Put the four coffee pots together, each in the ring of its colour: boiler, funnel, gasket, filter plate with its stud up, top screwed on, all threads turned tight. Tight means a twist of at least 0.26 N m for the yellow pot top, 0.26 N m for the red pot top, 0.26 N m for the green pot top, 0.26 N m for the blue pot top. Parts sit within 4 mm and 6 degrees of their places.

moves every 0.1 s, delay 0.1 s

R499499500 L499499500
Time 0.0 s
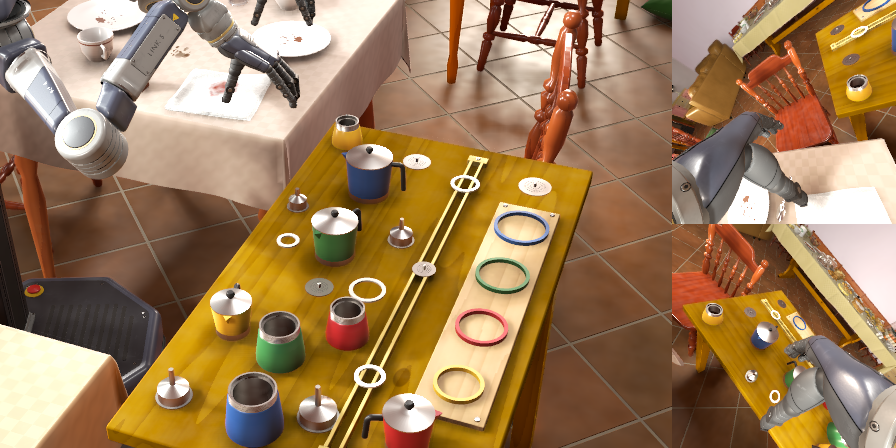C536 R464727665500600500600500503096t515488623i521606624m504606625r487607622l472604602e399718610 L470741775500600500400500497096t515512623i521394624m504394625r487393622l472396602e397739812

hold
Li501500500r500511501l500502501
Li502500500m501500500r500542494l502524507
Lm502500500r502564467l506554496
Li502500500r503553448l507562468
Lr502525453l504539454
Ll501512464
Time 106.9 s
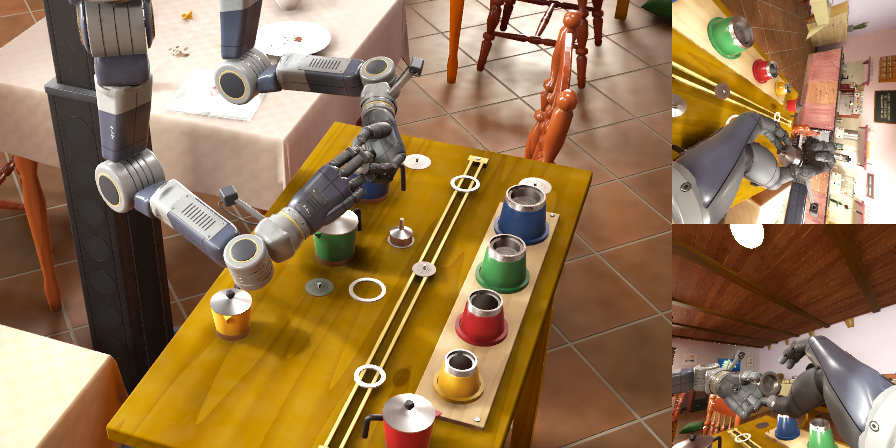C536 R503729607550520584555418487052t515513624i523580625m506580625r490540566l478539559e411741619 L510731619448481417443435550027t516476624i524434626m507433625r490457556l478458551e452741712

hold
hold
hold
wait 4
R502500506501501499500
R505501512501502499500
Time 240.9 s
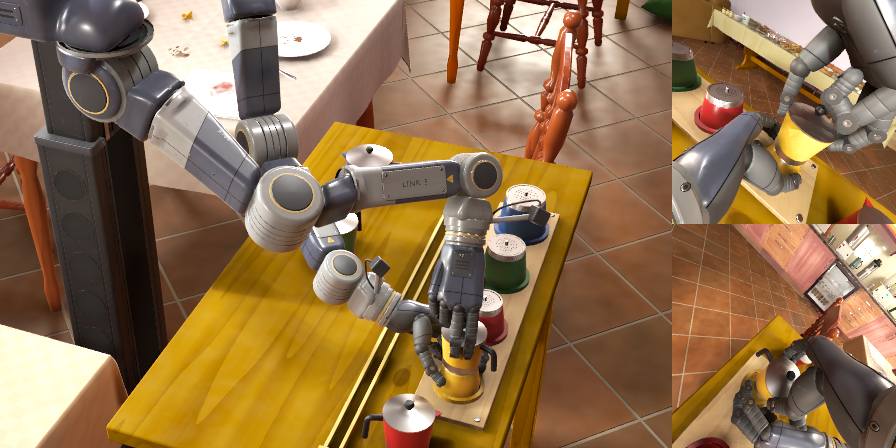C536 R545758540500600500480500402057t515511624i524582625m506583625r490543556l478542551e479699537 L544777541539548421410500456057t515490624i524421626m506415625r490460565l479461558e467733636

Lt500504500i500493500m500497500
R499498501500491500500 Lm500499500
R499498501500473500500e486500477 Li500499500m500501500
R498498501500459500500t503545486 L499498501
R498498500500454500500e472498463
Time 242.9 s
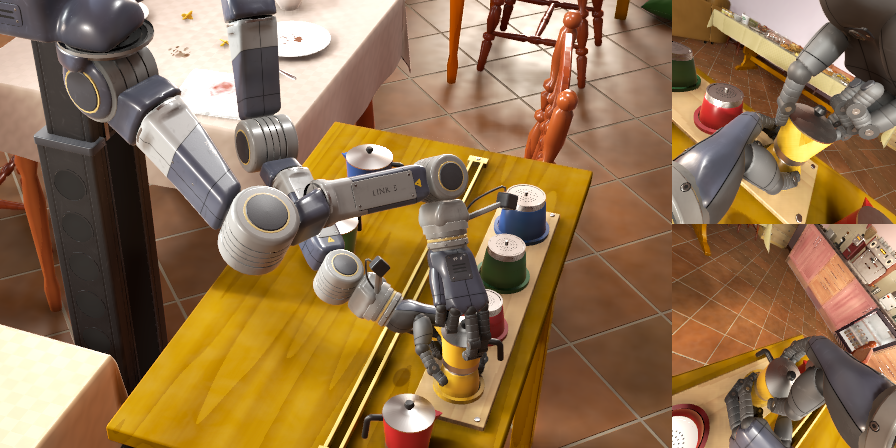C536 R545758540500600501516501401057t514511624i524582625m506583625r490543556l478542551e471699526 L545777541538548421410500456048t515485624i524425625m506419625r490460563l479461556e467734636

R499498501499527500500 Lt500498500i499501500m500501500r500500501l500500501
R499498501500513500500 Lt500502500i500498500m500498500
Lt500503500i500497500m500497500
Lt500503500i500496500m500496500
Lt500506500i500490500m500493500r500500501l500500501
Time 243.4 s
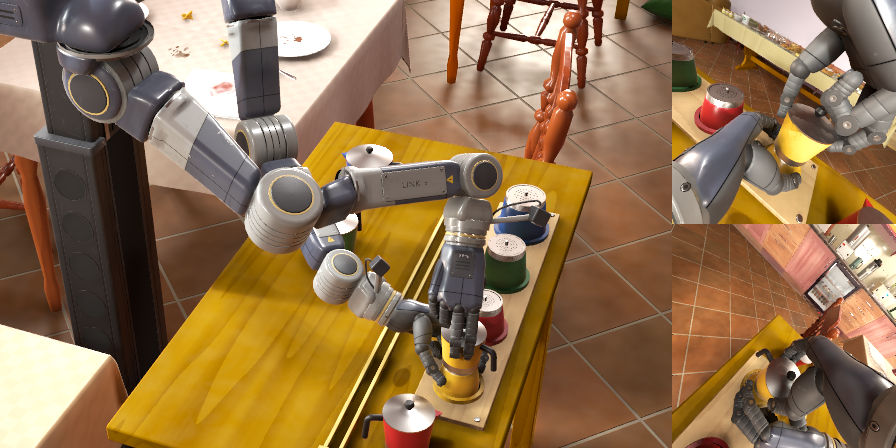C536 R545758540500600500480500402056t514511624i524582625m506583625r490543556l478542551e479699537 L544777541539548421410500456054t516489624i524422626m506417625r490460563l479461557e467734637

R499498501 Lt499506500i500490500m500495500r500500502l500500502
Li500493500m500498500
R499498501500486500500e494498488 Lt500501500
R499498501500467500500 Lr500500501
R498498501500456500500e473500464
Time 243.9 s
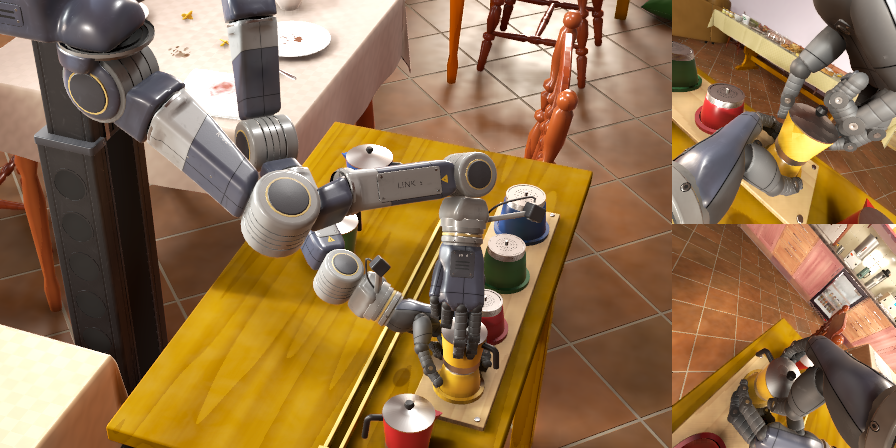C536 R545758541500600500495500400056t514511624i524582625m506583625r490543556l478542551e478699535 L545777541539548421410500456067t515494624i524412626m506412625r490460565l478461559e467734637

R497498501500454499500 Lt500498500m500502500
R498498501500454499500e469495465 Lt500495500i500504500m500505500
R499498501500454500500 Lm500505500
R499497501500453500500e469489470 Lt500496500m500505500
R499498501500454500500 Lt500496500i500504500m500505500
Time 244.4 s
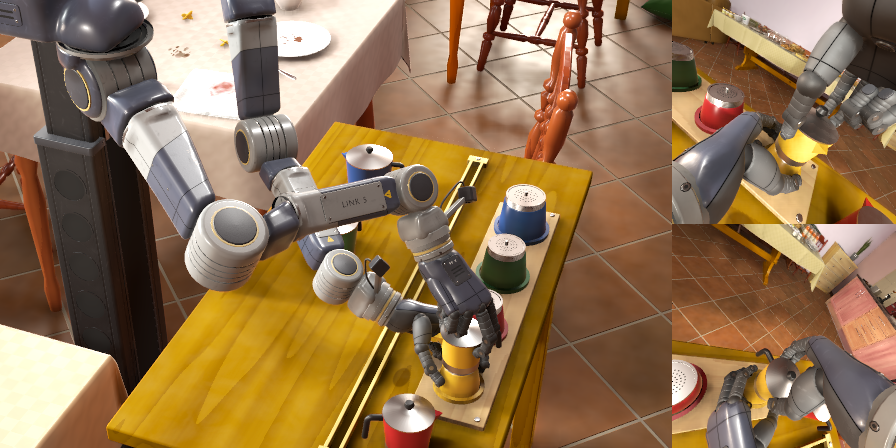C536 R544758541500600500573500432056t514511624i524582625m506583625r490543556l478542551e462698516 L544777541539548421410500456059t515490625i524416626m506417625r490460566l478461559e467734637

R499498500500471499500 Lt500496500i500504500m500505500
R499497500500494499500 Lt499501500i500505500m500499500
R500497502500509500500 Li500505500
R501498503500515500500e512502508 Li500505500m500499500
R500499501500526500500 Li500505500
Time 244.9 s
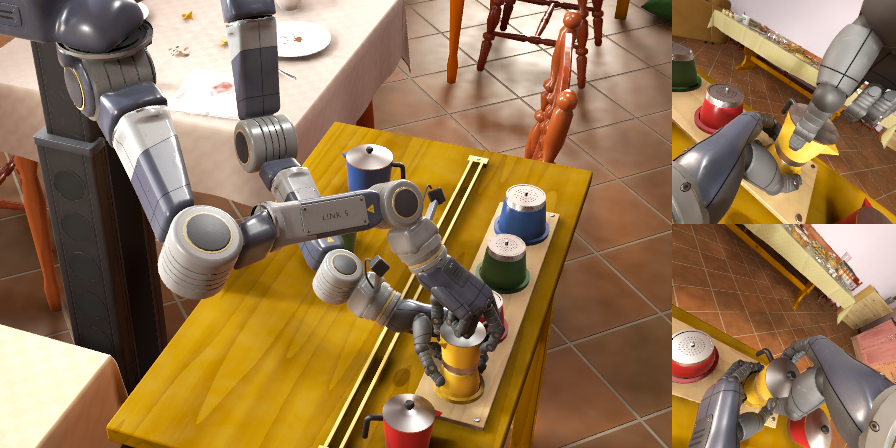C536 R544758541500600500588500452056t515511624i524582625m506583625r490543556l478542551e454696510 L544776541539548421410500456056t515490625i524422626m506417625r490460566l478461559e467734637

R500498500500540500500e528508524 Li500506500
R501498501500548500500 Lt501489499i499506499m500505499
R501498501500550500500e537505537 Lt502472495i498513497m500513497r500499498l501500498
R500498501499550500500 Lt504458488i497521494m499520494r500500497
R500498501499550500500 Lt503461489m499518495r500500498
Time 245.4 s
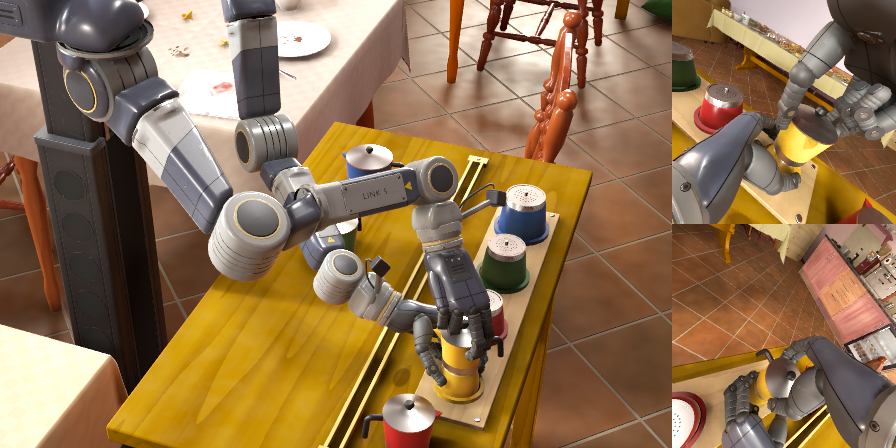C536 R545758540500600501529501404057t514511624i524582625m506583625r490543556l478542551e468699523 L545777541538548421410500456050t515487624i524425626m506420625r490460565l479461558e467733636

R499498501499539500500 Lt501483498i499509499m500508499r500501500l500500501
R499498501499523500500e515494519 Lt500502500i500499500m501499500r500500502
R499498501500510500500 Lt500503500i500498500m501498500
Lt500504500i500497500m500496500
Lt500504500i500496500m500496500
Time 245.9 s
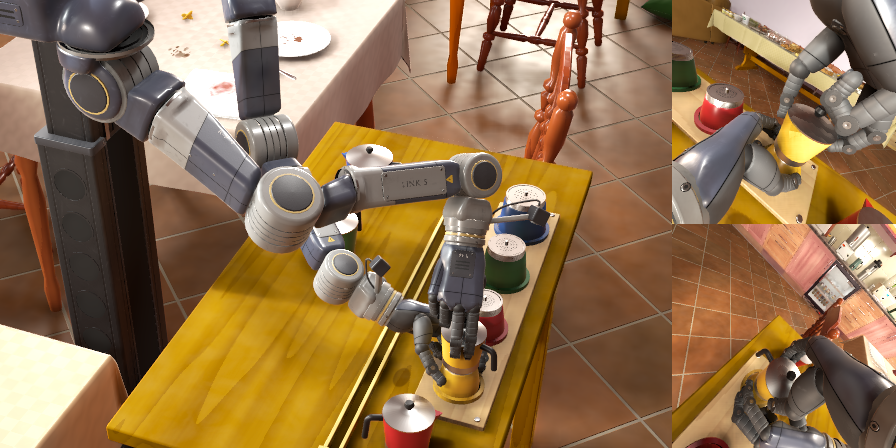C536 R545758540500600500480500402056t514511624i524582625m506583625r490543556l478542551e479699537 L545777541539548421410500456054t515489624i524423626m507418625r490460565l479461559e467734636

R499498501 Lt500507500i500488499m500493500
Lt500504500m500496500l500500501
R499498501500498500500t506545486 Li500493499r500500501
R499498501500482500500 L499499501499501500500i500499500
R499498501500464500500
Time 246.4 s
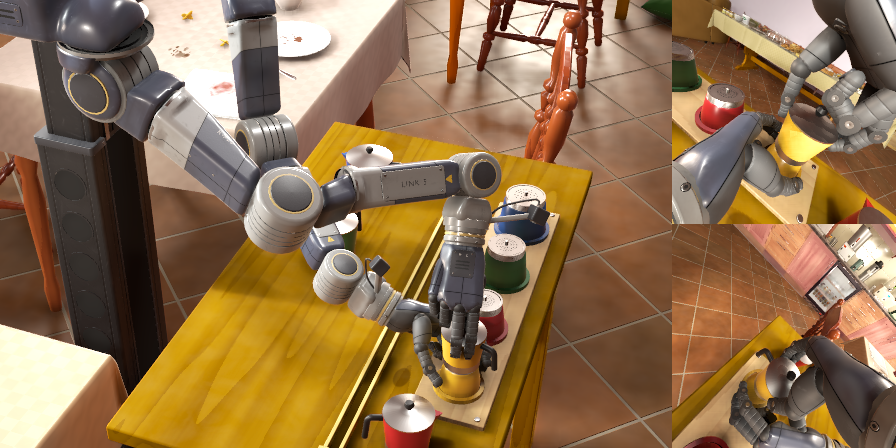C536 R545758541500600500484500401056t516511624i524583625m506583625r490543556l478542551e479699537 L544777541538548421410500456068t515495624i524411625m507412625r490460566l479461560e467734637

R498498501500456500500e473501465 Lt500499500
R498498501500454500500 Lt500496500i500505500m500503500
R498498501500453500500e469494465 Lt500494500i500506500m500505500
R498498501500453499500t502545486 Li500506500
R499498501500454499500e468490470 Lt500495500i500506500m500505500
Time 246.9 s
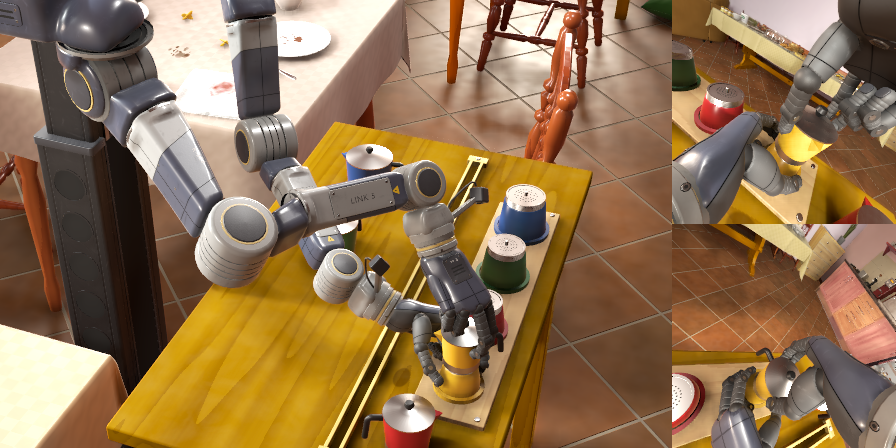C536 R544758541499600500563500423056t517511624i524583625m506583625r490543556l478542551e464699519 L544777541538547421410500457060t515491624i524417625m507416625r490460566l478461560e467734637

R499498501500457500500 Lt500496500i500505500m500505500
R499498500500475500500 Lt500496500i500505500m500505500
R500497501500497499500 Lt499501500i500505500m500499500
R500498502500511500500 Li500505500
R500498502500517500500e512503509 Lt499500500i499500500m499500500
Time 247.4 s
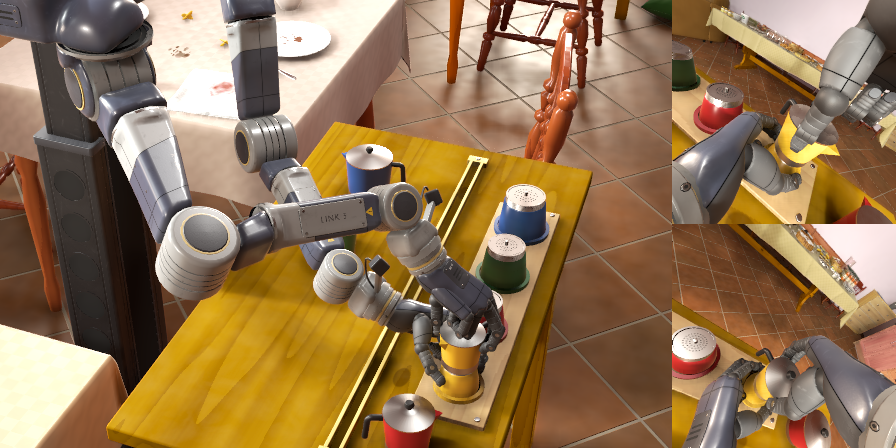C536 R544758540500600499590500457056t515511624i524583625m506583625r490543556l478542551e453696510 L544776541538547421410500457054t516489624i524424625m507418625r490460566l478461560e467734637

R501498501500529500500 Lt501484498i499506499m499508499r500500499l500500499
R501498500500542500500e530508526 Lt502467493i498514497m499516496r500500497l501500497
R500498501500549500500 Lt504455487i498523495m500522494
R500498501499551500500e536504537 Lt504458487i498523494r500500497
R500498501499550500500 Lt504456486i497524494m500523494r500500497l501500497
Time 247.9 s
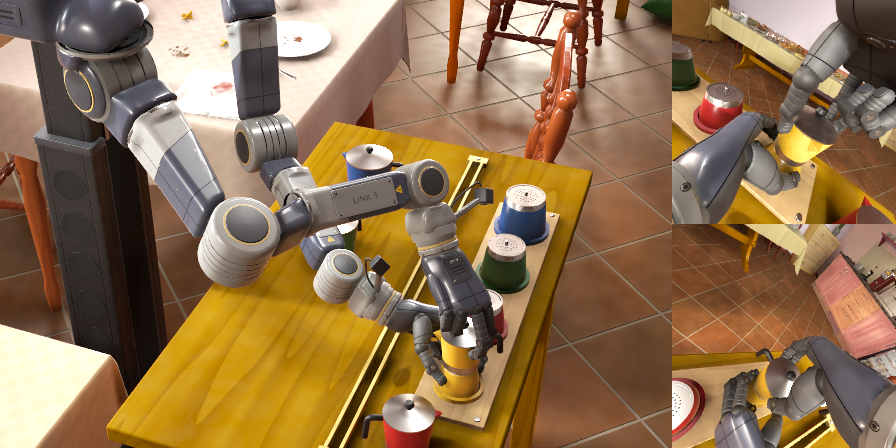C536 R545758540500600501543501410056t515511624i524583625m506583625r490543556l478542551e465699520 L544777541538547420410500457049t515486624i524425625m506420625r490460564l479461557e467734637

R500498501499548500500 Lt503464490i497519495m499519495l500500498
R499498501499536500500 Lt500486498i499507499m500507499r500500501l500499500
R499498501499520500500 Lt500501500i500499500m500499500l500500502
R499498501500508500500 Lt500502500i501498500m500498500
Lt500503500i500497500m500497500
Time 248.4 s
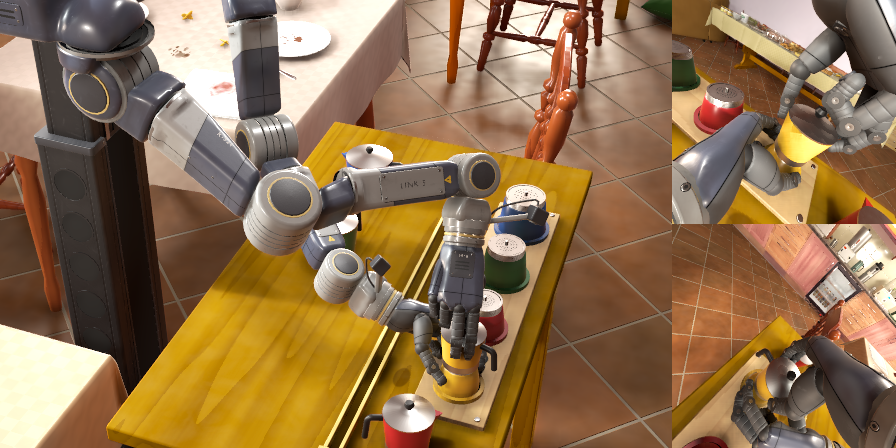C536 R545759540500600500481500402056t514511624i524583625m506583625r490543556l478542551e478700537 L544777541538547420410500457052t516488624i524423625m506419625r490460563l479461557e467734637

L499499501t500503500i500496500m500496500
Lt499507500i499489500m500491500r500500501l500500501
R499498501 Lt499505500m500494500r500500502l500500502
R499498501500496500500e499496496 Li500494500m500498500
R499498500500479500500e490498482 Li500499500
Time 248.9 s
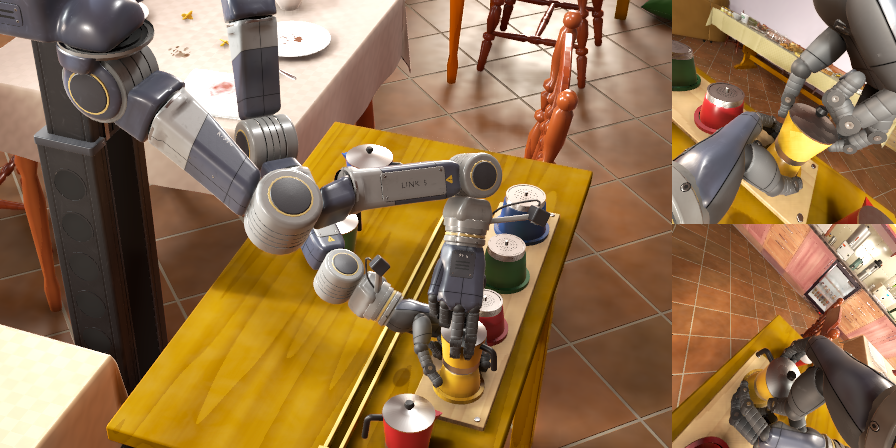C536 R545758541500600500481500402056t515511624i524583625m506583625r490543556l478542551e479700537 L544777541538547421410500457068t515494624i524412626m506411625r490460565l479461558e467734637

R499497500500462499500 Lr500500501l500500501
R498498501500454500500e472502464 L499499501501500500500
R498498501500453500500 Lt500495500i500504500m500505500
R498498501500454500500e469495466
R498498501500454500500 Li500504500m500505500
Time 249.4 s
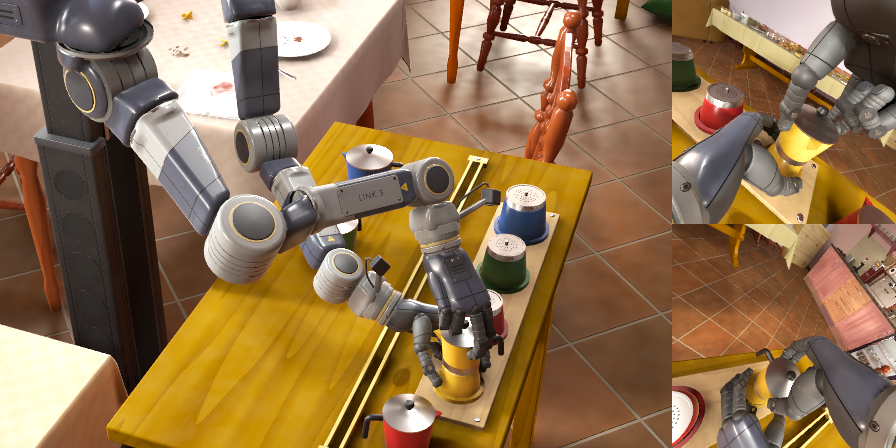C536 R545758540500600500552500414056t515511624i524583625m506583625r490543556l478542551e467700522 L544777541538548421410500457064t515493624i524414626m506414625r490460566l479461560e467734637

R499498501500454500500e468489471 Lt500496500i500505500m500505500
R499498501500459499500 Lt500496500m500505500
R499497501500480499500 Lt500496500i500505500m500505500
R500497501500501500500 Lt500501500i500505500m500499500
R501498502500512500500e509501506 Li500505500m500499500
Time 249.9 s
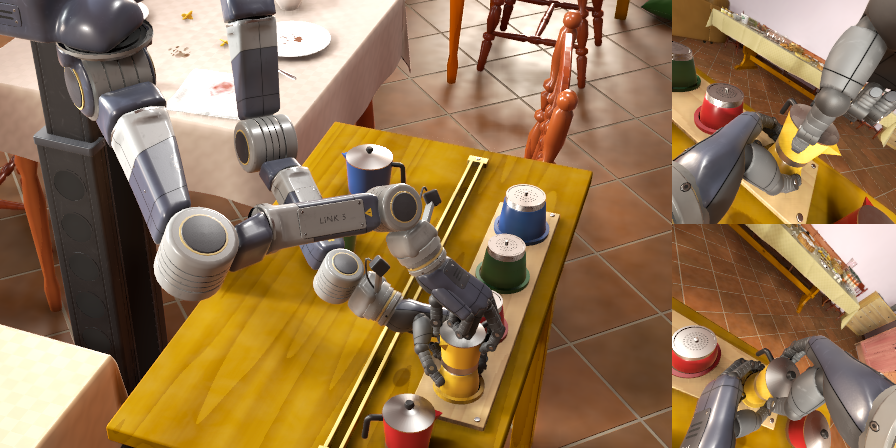C536 R544758540500600499591500459056t515511624i524583625m506583625r490543556l478542551e453696510 L544777541538548421410500457055t515490624i524421626m506419625r490460566l479461560e467734637

R500498502500518500500 Li500505500
R500498501500532500500 Lt500499500i500501500
R500498500500544500500e531509528 Lt501481498i499508498m500509498r500499499l500500499
R501499501500549499500 Lt502465493i498517496m500517496r500500497l501500497
R501498501499550500500e537503537 Lt504455487i497523494m499522494
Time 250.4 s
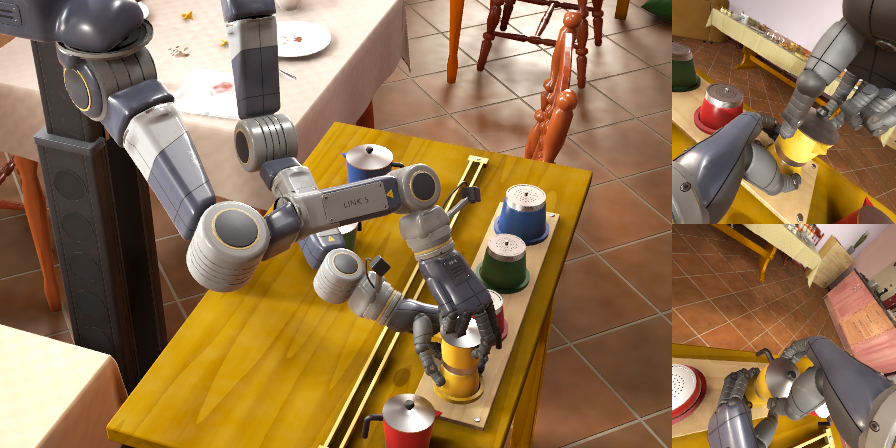C536 R544758540500600501556501417056t515511624i524582625m506583625r490543556l478542551e462699517 L544777541538548421410500457052t515488624i524424625m507419625r490460565l479461559e467734637

R500498501499551500500 Lt503458487r500500497
R500498501499547500500 Lt502469493i498517496m499517496
R499498501499532500500 Lt500491499i500505499m500505499r500500501l500500501
R498498501499517500500 Lt500502500i501499500m501499500
R498498501500507500500e506495506 Lt500503500i500497500m501497500
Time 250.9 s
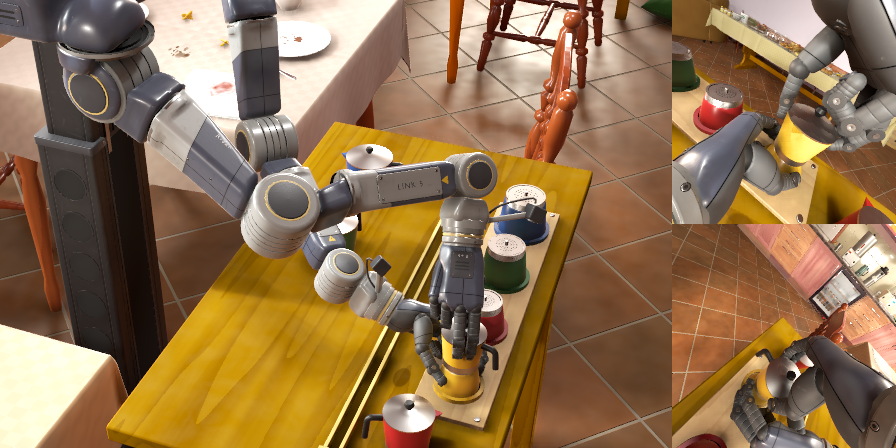C536 R545759540500600500483500401056t514511624i524583625m506583625r490543556l478542551e477700536 L545777541538548421410500457051t515488624i524424625m506419625r491460563l479461557e467734637

Lt500503500i500496500m500496500
L499499501t500504500i500495500m500496500
Lt500506500i500491500m500494500r500500501l500500501
Lt500504500m500497500r500500502
R499498501500492500500 Lt500502500l500500501
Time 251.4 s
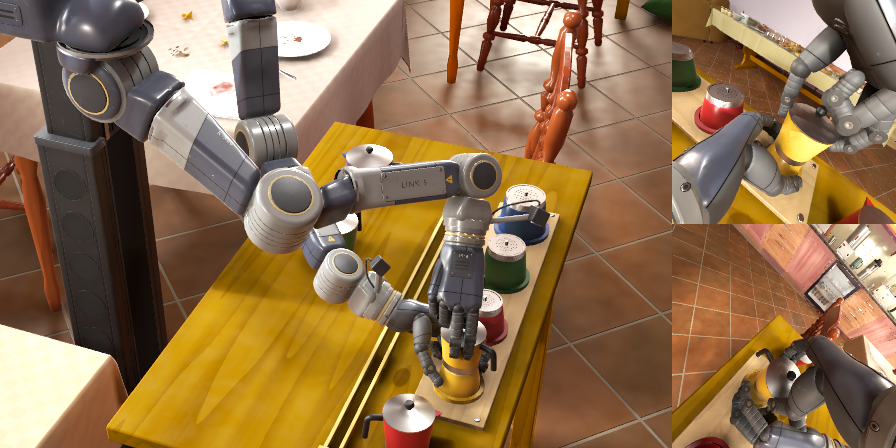C536 R545758540500600500480500402056t514511624i524583625m506583625r490543556l478542551e479699537 L544777541538548421410500457065t515494624i524416625m507413625r491460564l479461558e467734637

R499498501500475500500t506545487 Ll500500501
R499498500500460500500e477502468 L499498501499499500500
R498498501500454500500
R498498501500453500500e470497465 L499499500500500500500t500494500i500505500m499505500r499500500
R498498501500454500500
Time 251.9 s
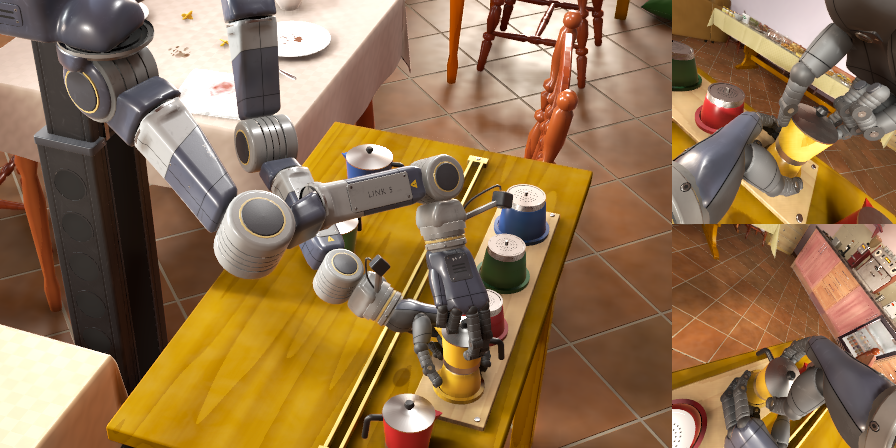C536 R545758541500600500539500408056t517511624i524583625m506583625r490543556l478542551e470700525 L544777541538548421410500456067t515495624i524413625m507412625r491460566l479461559e467734637

R499498501500454500500t502545486e468492469 Li500505500m500505500
R499498501500453500500 Lt500495500i500505500m500505500
R499498501500462499500e476488479 Li500505500m500505500
R499498501500485499500 Lt499501500i500505500m499500500
R500497501500504500500 Li500505500m500499500
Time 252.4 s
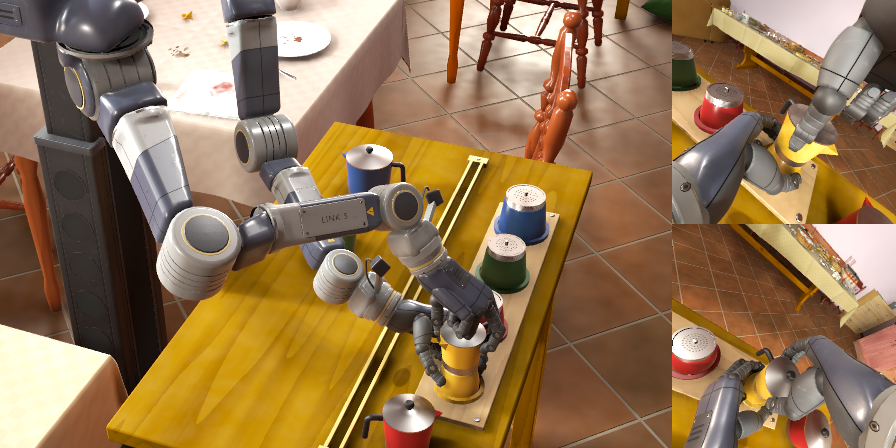C536 R544759540500600499592500461056t516511624i524583625m506583625r490543556l478542551e453696510 L544777541538548421410500456054t516489624i524421625m506419625r490460566l479461559e467734637

R501498502500513500500 Lt499501500i500505500
R500498501500521500500 Lt500494500i499502500m500503500
R500498501500535499500e523508520 Lt501476497i498510498m500511498r500499498l500500498
R500498501500546499500 Lt503461491i498518496m500519495r500500497
R501498501500550500500e537506535 Lt504455486i498522494m500522493l501500497
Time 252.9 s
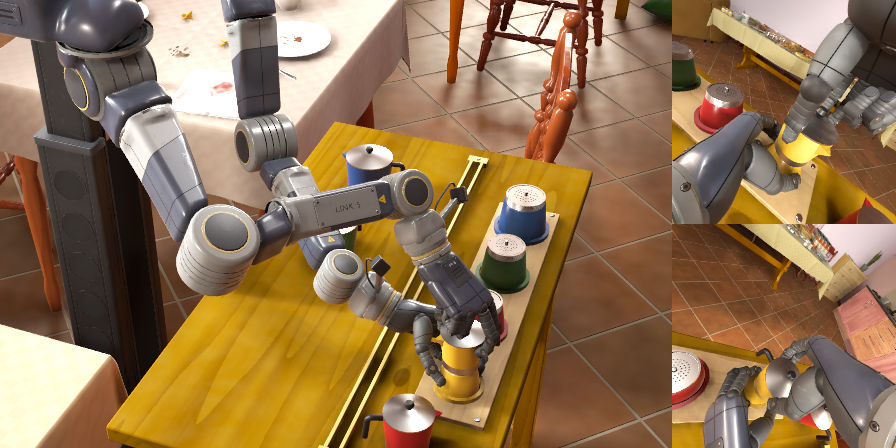C536 R544759540500600500568500426056t515511624i524583625m506583625r490543556l478542551e459699515 L544777541538548421410500457052t515488624i524423625m506419625r490460565l478461558e467733637

R501498501500550500500 Lt504455486i498524494m499523493r500500497l501499497
R500498501499550500500 Lm499524493r500500497
R499498501499544501500e530495538 Lt502472494i498515497m499515497r500500499l500500499
R499498502499529501500 Lt500495500i500502500m500502500r500500501l500501501
R499498502499515500500 Lt500501500i500498500m500499500r500500502
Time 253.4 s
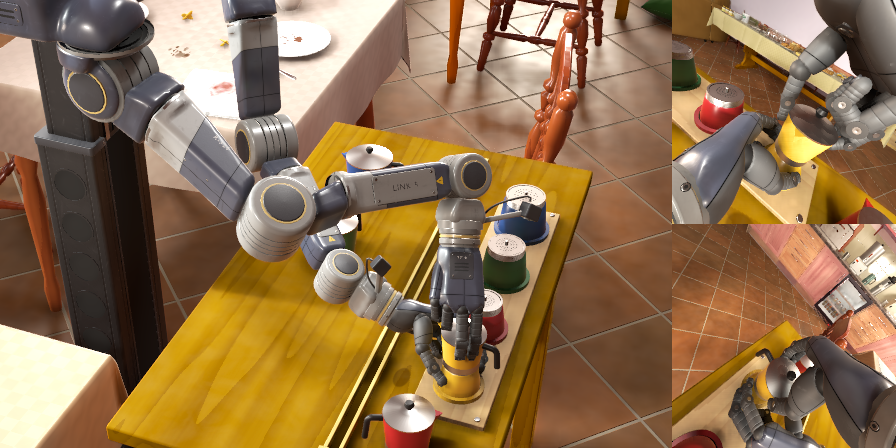C536 R545759540500600500488500401056t514511624i524583625m506583625r490543556l478542551e476700534 L545777541538548421410500457050t515487625i524424625m506420625r490460561l479460555e467734637

Lt500502500i500497500m500497500l500500502
Lt500503500i500497500m500497500l500500501
R499497500500500500500 Lt500505500i500492500m500494500r500500501
Lt500506500i500492500m500493500r500500502l500500501
R499498501 Lt500504500m500497500l501500502
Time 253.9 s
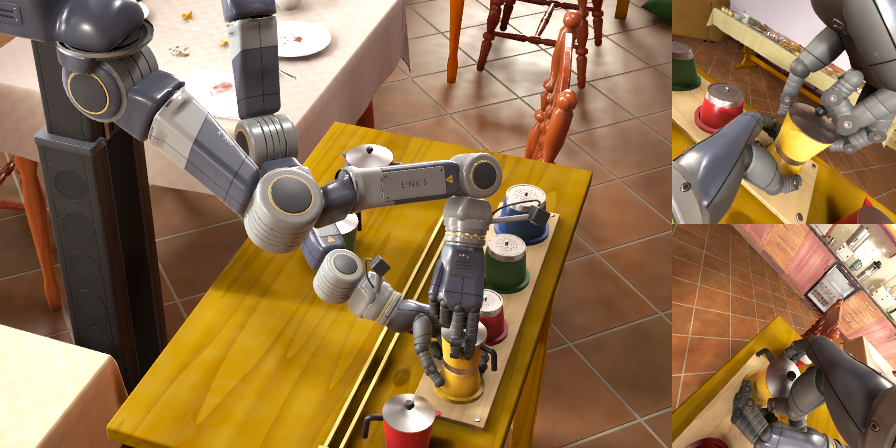C536 R545758540500600499480499402056t515511624i524583625m506583625r490543556l478542551e479699538 L544777541538548421410500457062t515492625i524417626m506414626r490460563l478461557e467734637

R499499501500490500500 Lr500500502
R498498501501471500500
R498498500501458500500e474502464 Ll500500501
R498498501500454499500 Li499500500
R498498501500453499500e469497465 Lt500496500i499505500m500505500
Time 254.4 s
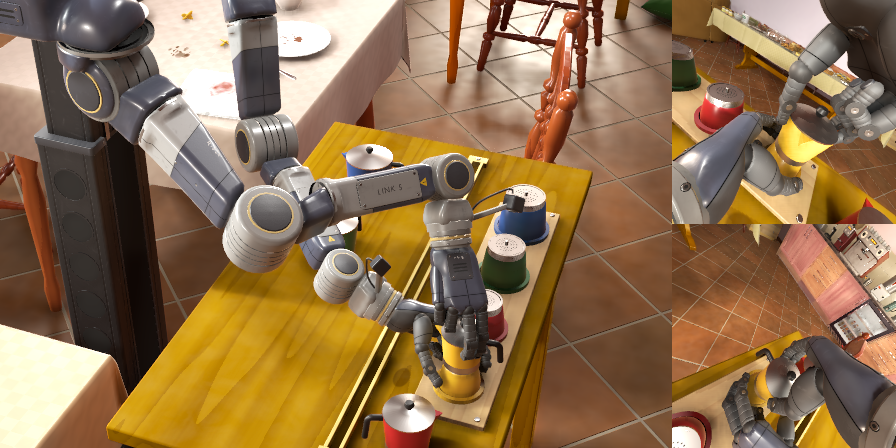C536 R545758540500600500526500403056t515511624i524583625m506583625r490543556l478542551e472701529 L544777541538548421410500456068t515495625i524413625m506412626r490460566l479461559e467734637

R498499502500453500500
R498498501500454500500e469491470 Lm500505500
R498498501500454500500 Lt500497500i500505500m500505500
R499497500500464499500 Lt500497500i500505500m500505500
R500497501500483499500e491493491 Lt500496500i500505500m500506500
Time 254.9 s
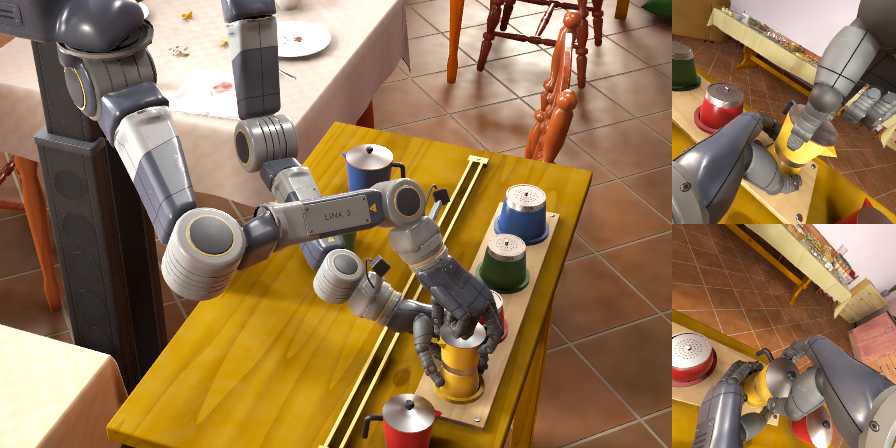C536 R544759540500600499590500456056t515511624i524583625m506583625r490543556l478542551e455698511 L544777541538548421410500456057t515491625i523419626m506418626r490460566l478461560e467734637

Lt500501500i500505500m500501500
Li500505500
Li500505500
Lt500491499i500503499m500505498
R499498500 Lt501474496i499511498m500513497r500499498l500500498
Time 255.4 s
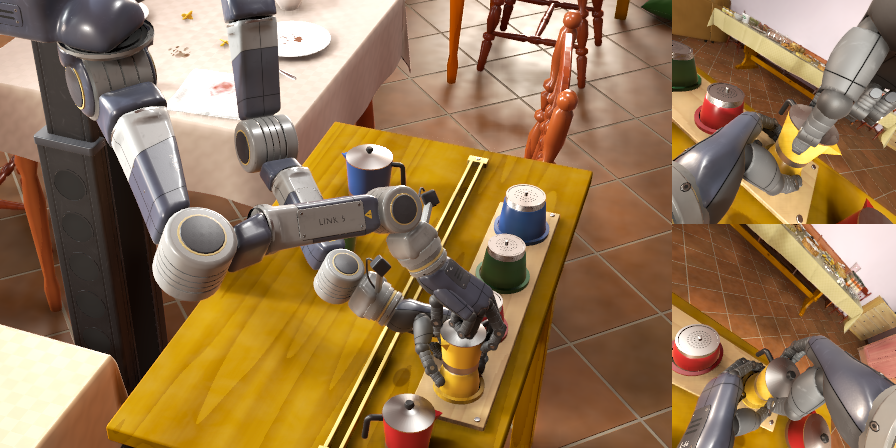C536 R544758541500600500593500464056t515511624i524583625m506583625r490543556l478542551e452696509 L545777541538548421410500456055t516491625i524424626m506419626r490460566l478461560e467734637

Lt503459490i498519495m499520494r500500497l501500497
Lt503457488i498522494m499522493
L499499502t503456487i498524494m499525493r500500497l501499497
Lr500500497
Ll500500498
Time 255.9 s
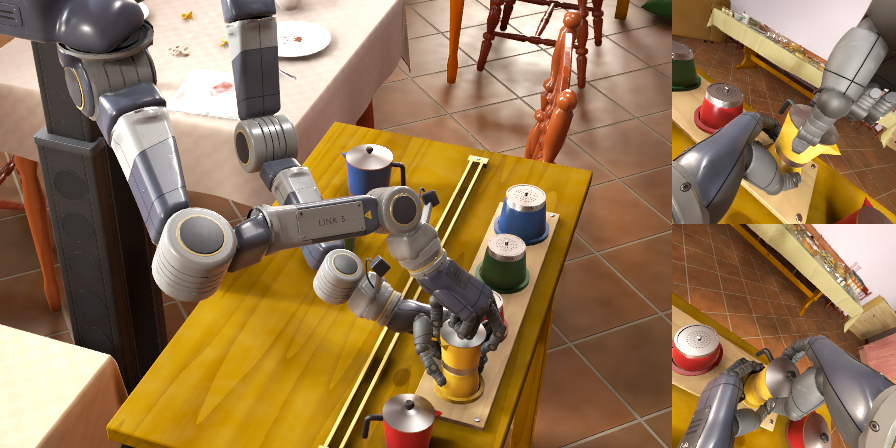C536 R544758540500600500593500464056t515511624i524583625m506583625r490543556l478542551e452696509 L544777541538548421410500456049t516487624i524426625m506421625r490460562l479460556e467734637

Lt503456486r500500497l500500498
R500498501500502500500
R500498501500518500500 Li497523493r500499497l500499498
R500499502500535500500e522510519
R500499502500543500500
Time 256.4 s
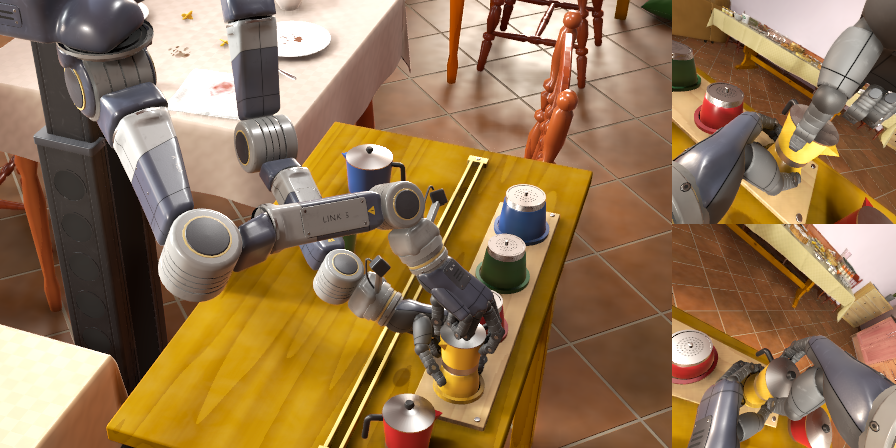C536 R544759540500600500585500447056t515511624i524583625m506583625r490543556l478542551e454697511 L544777541538548421410500456049t516487624i524426626m507421625r490460558l478460553e467734637

R500498502499544500500e532507529 Lr500499499l500499498
R500498501499544500500
R500498501499545500500
R500498501500545500500e532498536 Lr499499499
R500498501500541500500
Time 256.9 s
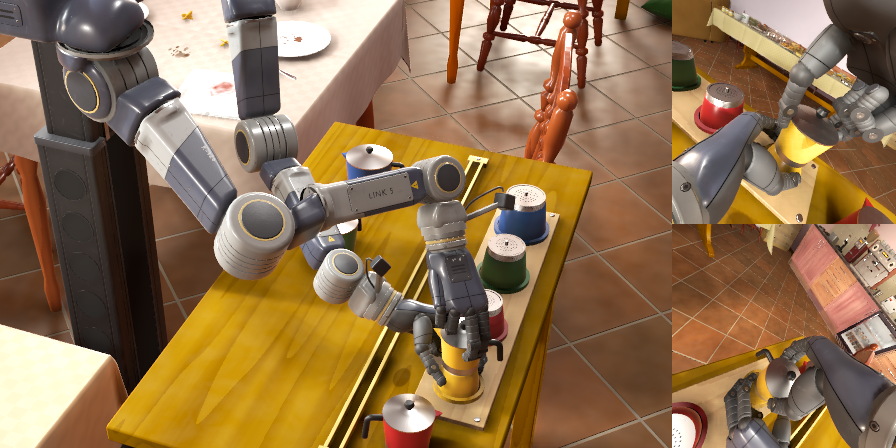C536 R545759540500600500519500402056t514511624i524583625m506583625r490543556l478542551e469702526 L544777541538548421410500457049t516487624i524426626m506421625r490459557l478459551e467734637

R499498502499526500500
hold
hold
hold
R500498501500505500500 Lt502466492i498518496m499519495r500499500
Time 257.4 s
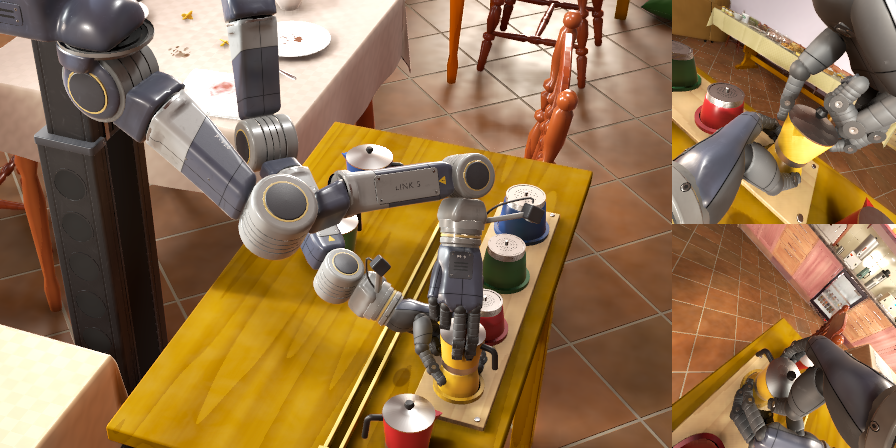C536 R545759540500600500488500401056t514511624i524583625m506583625r490543556l478542551e477701535 L544777541538548421410500457049t515487624i524426626m506421625r490458556l478458551e467734637

R500498501500508500500 Lt501488499i499506499m500507499
R500498501500502500500 Lt500501500i500499500m500499500r500501500
R499498501500491500500 Lt500502500i500498500m500498500r500501500
R498498501501476500500e486501479 Lt500503500i500497500m500497500
R498498501501463500500 Lt500503500i500496500m500496500
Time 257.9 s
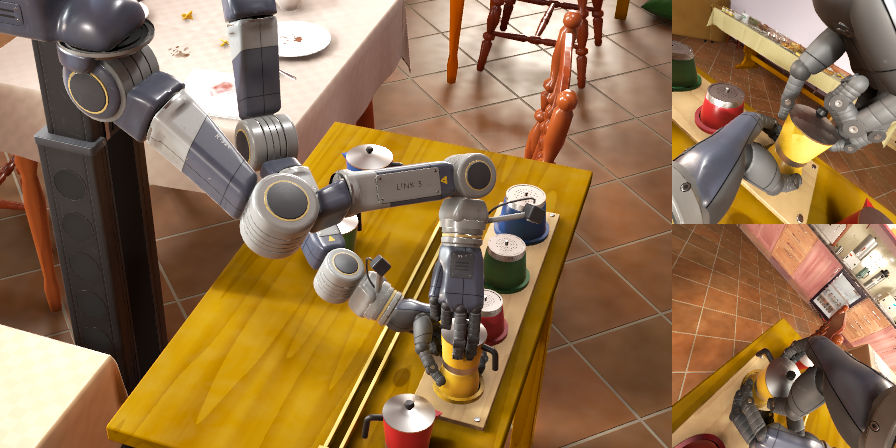C536 R545759540500600500492500400056t515511624i524583625m506583625r490543556l478542551e477701536 L544777541538548421410500456054t516490625i524423626m506418626r490458556l478458551e467734637

R498498501500457499500 Lt499509499i500488499m500489499r500500503l500501503
R498498501500456499500e471498466 Lt499495500i500505500m500504500r500501510l501502509
R499498501500456500500 Lt499495500i500505500m500505500
R499498501500456500500e470492471 Lt500495500i500505500m500505500l501501506
R498498501500456500500 Lt500501500i500502500m500505500r500500502
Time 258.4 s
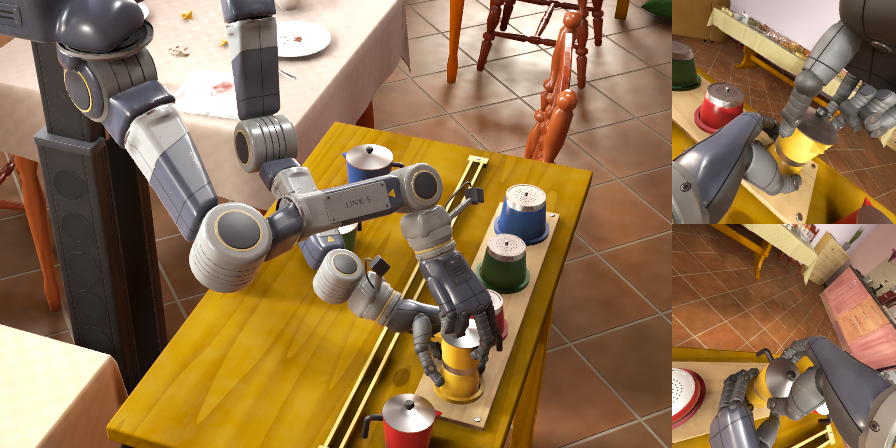C536 R544759540500600500567500426056t515511624i524583625m506583625r490543556l478542551e462700518 L544777541538548421410500456055t515490624i524422626m506418626r490460565l479461559e467734637

R498498501500460499500e474489478 Lt500501500i500501500m500505500
R499498500500475499500 Lt500499500m500501500
Lt501481498i499508499m500506498r500500498l500500499
Lt502465493i498516497m500514496r500500497l500500497
Lt503455487i498522495m499521494
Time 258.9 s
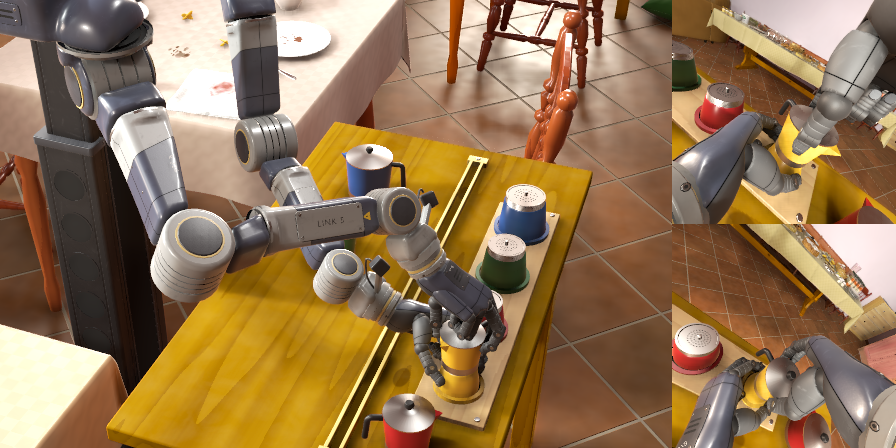C536 R544759540500600500593500464056t515511624i524583625m506583625r490543556l478542551e452696509 L544777541538548421410500456052t515488624i524424626m506420625r490459565l479461559e467733637

R500498501500503500500 Li498522494r500500497
R500498502500518500500 Lt504455486i498525493m499524493r500500497l501499497
R500498502500535500500e524510519
R501498502500543500500 Lr500500497
R501497502500545500500e533506529 Lt504455485m499523493r500499497l500500498
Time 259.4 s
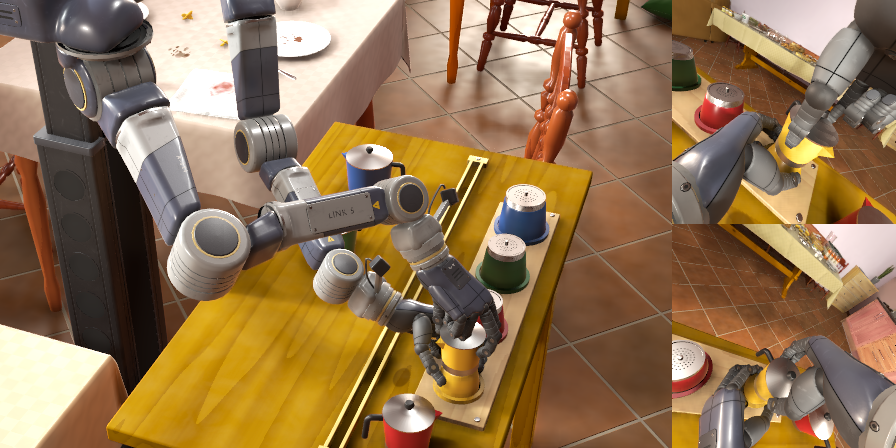C536 R544759540500600500576500435056t515511624i524583625m506583625r490543556l478542551e456699513 L544777541538548421410500456050t515487625i524425625m506421625r490460561l479460555e467734637

R500498502500545500500
R500498502499545500500 Lr500499497l500500498
R500498502499545501500e533498537
R499497502499541501500 L499499501500500499500
R499497502500526500500 Lr500499499l500499499
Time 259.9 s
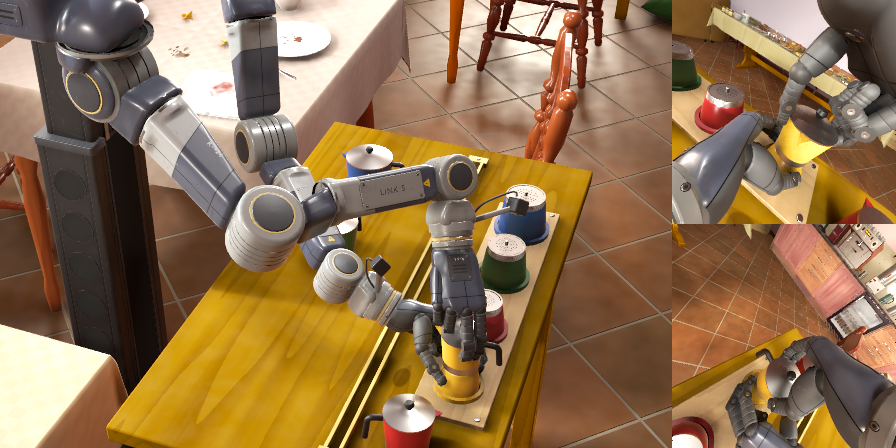C536 R545759540500600500504500400056t514511624i524583625m506583625r490543556l478542551e473701530 L544777541538548421410500456050t516487624i524425625m506420625r490459557l479460552e467734637

R499498502500510500500
Rt506545487
hold
R499498502500501500500 Lt501465491i498518496m500517495r500499499
R500498502500504500500 Lt500488499i499506499m500506499r500500499
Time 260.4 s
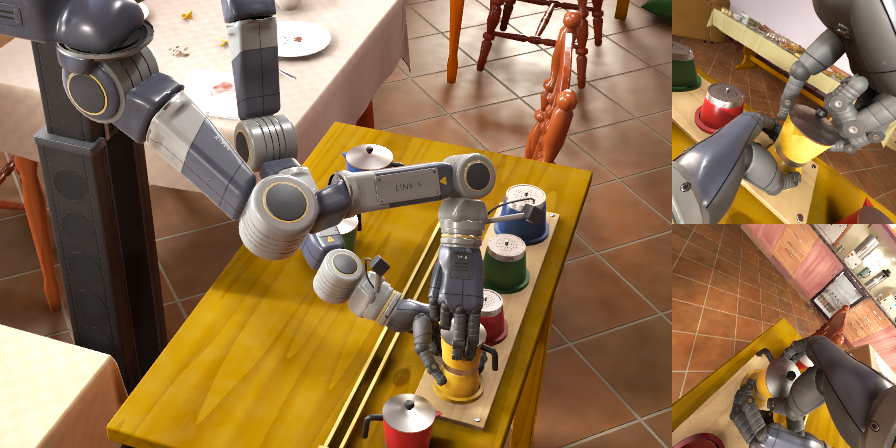C536 R545759540500600500488500401056t515511624i524583625m506583625r490543556l478542551e477701536 L544777541538548421410500457050t516487624i524425625m506420625r490458557l478459551e467734637

R500497501500507500500 Lt500501500i500499500m500499500r500501500
R500497501500502500500 Lt500502500i500498500m500498500r500501500
R499497501500492499500 Lt500503500i500497500m500497500
R499498501500476499500e486501480 Lt500504500i500497500m500497500
R498498501500463500500 Lt499509499i500490500m500490500r500501502l500500503
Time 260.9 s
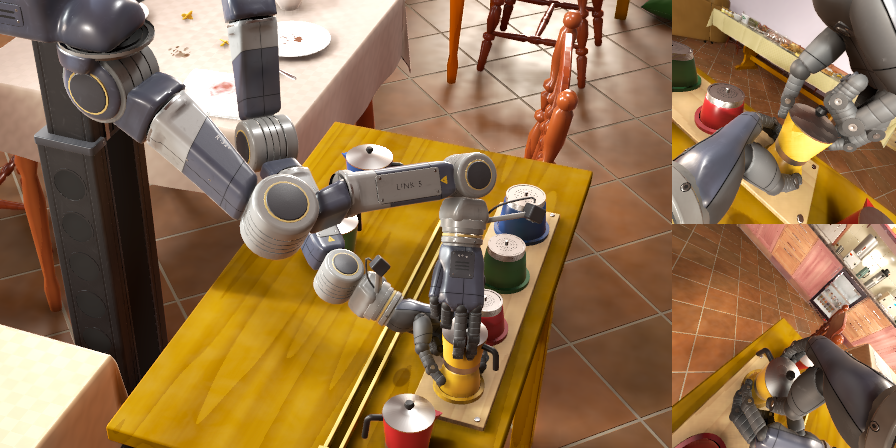C536 R545759541500600500492500400056t516511624i524583625m506583625r490543556l478542551e477701536 L544777541538548421410500457056t516490625i524420626m507417625r490458556l478459551e467734637

R498499501500457500500 Lt499506500i499490500r500501506l500501503
R498499501501456500500e470499466 Lt499495500i499504500m500505500r500501509l501502508
R498499501501456500500t502545486 Lt499494500i500504500m500505500
R498498501500456500500e470493470 Li500503500
R499498501500456500500 Lt500495500i500504500m500505500
